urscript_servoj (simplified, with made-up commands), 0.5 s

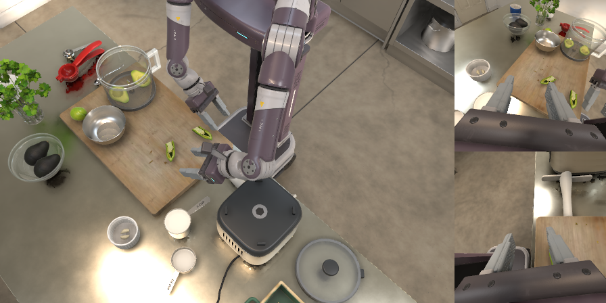R joints -33 23 84 44 -103 -38 -134, 344 153 97, -12 65 -75, 99 17 0, 56. L joints 30 43 41 49 -121 -73 -132, 554 260 230, 29 -78 -56, -94 -35 0, 57. Torso joints 907. Base. Camera 843 685 1189, -35 -34 -87, -70 72 -1
right: servoj([-0.5749, 0.4014, 1.4649, 0.7703, -1.7974, -0.6704, -2.3409])
right: rq_move(102)
left: servoj([0.5240, 0.7585, 0.7157, 0.8515, -2.1172, -1.2825, -2.3004])
left: rq_move(100)
set_torso([0.907])
set_base([0.000, 0.000, 0.0000])

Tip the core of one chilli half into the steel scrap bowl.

right: servoj([-0.5794, 0.4015, 1.4636, 0.7707, -1.7969, -0.6668, -2.3375])
left: servoj([0.5278, 0.7600, 0.7150, 0.8504, -2.1177, -1.2861, -2.3023])
set_base([0.010, -0.041, -0.0153])
